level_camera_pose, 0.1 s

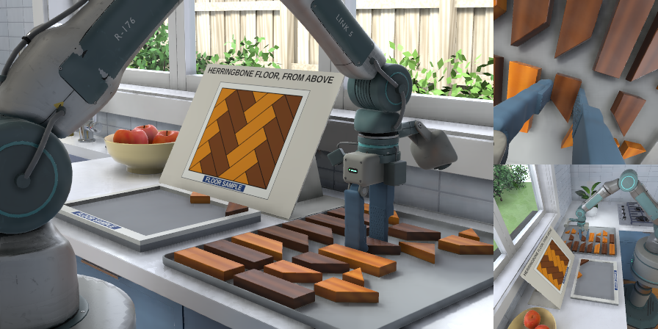R 206 361 1149, 1 100 1, 75 -1 66, 39. Base. Camera 379, 0 20 98, 100 1 0
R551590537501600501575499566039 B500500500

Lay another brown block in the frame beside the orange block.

R551589537501600501575499566035
